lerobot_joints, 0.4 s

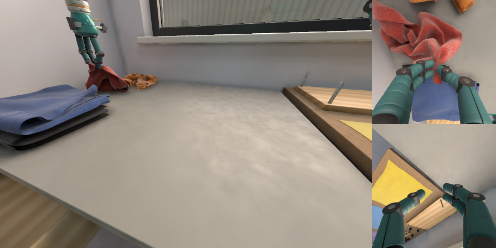R joints 133 80 -94 128 99 -80 31, 432 -193 1014, 24 -4 -97, 70 70 14, 35, tips 0 -26 145, 12 26 147, -12 25 147. L joints 87 65 -43 51 -109 100 -101, 611 487 926, 2 7 -100, -20 -98 -8, 1, tips 0 11 146, 12 -7 146, -12 -7 147. Torso joints 423. Base. Head 14 32. Camera 189 22 979, 83 21 -52, 25 -97 0
{"right_j1.pos": 133.4, "right_j2.pos": 79.5, "right_j3.pos": -93.5, "right_j4.pos": 128.0, "right_j5.pos": 99.5, "right_j6.pos": -79.7, "right_j7.pos": 30.6, "right_grip.pos": 28, "right_thumb_x.pos": 0.0, "right_thumb_y.pos": -26.5, "right_thumb_z.pos": 145.5, "right_index_x.pos": 11.5, "right_index_y.pos": 25.6, "right_index_z.pos": 146.7, "right_middle_x.pos": -11.5, "right_middle_y.pos": 25.1, "right_middle_z.pos": 146.6, "left_j1.pos": 86.7, "left_j2.pos": 65.5, "left_j3.pos": -43.2, "left_j4.pos": 50.6, "left_j5.pos": -108.6, "left_j6.pos": 99.8, "left_j7.pos": -100.5, "left_grip.pos": 1, "left_thumb_x.pos": 0.0, "left_thumb_y.pos": 11.3, "left_thumb_z.pos": 146.2, "left_index_x.pos": 11.5, "left_index_y.pos": -6.6, "left_index_z.pos": 146.4, "left_middle_x.pos": -11.5, "left_middle_y.pos": -6.5, "left_middle_z.pos": 146.8, "t1.pos": 423.5, "forward.pos": 0.0, "left.pos": 0.0, "turn_left.pos": 0.0, "pan.pos": 14.3, "tilt.pos": 31.5}

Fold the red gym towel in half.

{"right_j1.pos": 133.4, "right_j2.pos": 79.5, "right_j3.pos": -93.6, "right_j4.pos": 128.0, "right_j5.pos": 99.5, "right_j6.pos": -79.7, "right_j7.pos": 30.6, "right_grip.pos": 27, "right_thumb_x.pos": 0.0, "right_thumb_y.pos": -26.2, "right_thumb_z.pos": 145.4, "right_index_x.pos": 11.5, "right_index_y.pos": 25.3, "right_index_z.pos": 146.6, "right_middle_x.pos": -11.5, "right_middle_y.pos": 25.4, "right_middle_z.pos": 146.5, "left_j1.pos": 90.8, "left_j2.pos": 65.7, "left_j3.pos": -43.7, "left_j4.pos": 55.1, "left_j5.pos": -108.5, "left_j6.pos": 102.5, "left_j7.pos": -104.3, "left_grip.pos": 0, "left_thumb_x.pos": 0.0, "left_thumb_y.pos": -22.2, "left_thumb_z.pos": 124.9, "left_index_x.pos": 11.5, "left_index_y.pos": 18.0, "left_index_z.pos": 132.9, "left_middle_x.pos": -11.5, "left_middle_y.pos": 18.7, "left_middle_z.pos": 132.4, "t1.pos": 423.4, "forward.pos": 0.1, "left.pos": 0.0, "turn_left.pos": 0.0, "pan.pos": 14.4, "tilt.pos": 31.5}
